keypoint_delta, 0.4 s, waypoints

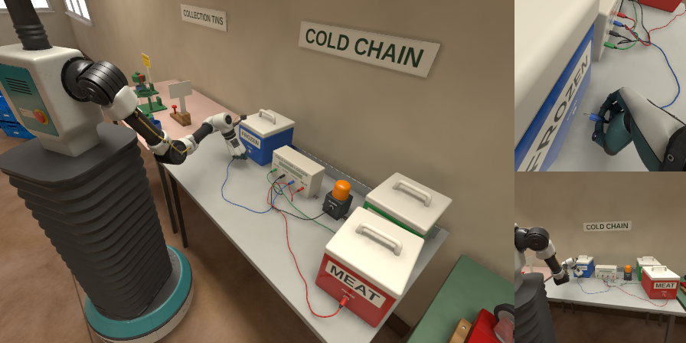R -52 732 1116, 8 88 46, 56 34 -76, 1, tips 17 34 106, 19 56 108, 7 45 63, -10 43 55, -22 42 50. Base. Camera 771, 2 60 80, 100 -4 0

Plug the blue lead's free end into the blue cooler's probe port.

R510500508503502497497498503t501509495i501492495m500500499r500500500l500500500 B500499500
